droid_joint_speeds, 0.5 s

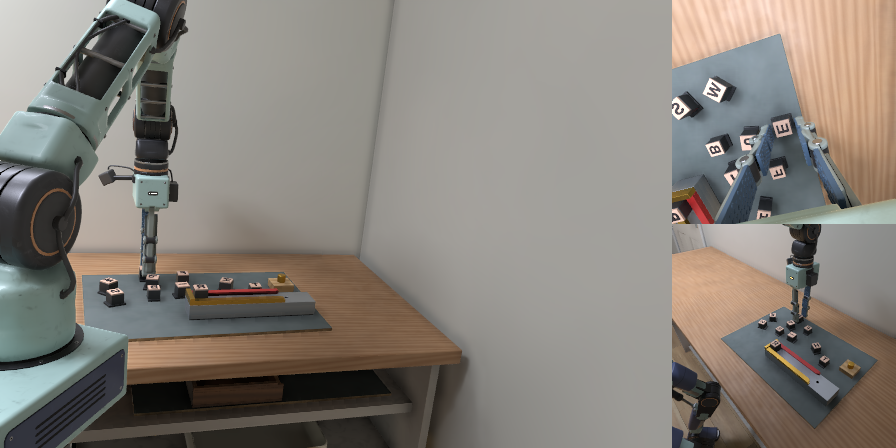R joints 1 45 22 87 -21 52 -96, 575 134 43, 1 -1 -100, 83 56 0, 34. Torso joints 346. Camera -541 -471 482, 95 20 -25, 23 -96 12

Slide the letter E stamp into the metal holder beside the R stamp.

[0.00, 0.01, 0.00, 0.00, 0.00, -0.01, 0.00, 0.91, 0.000]
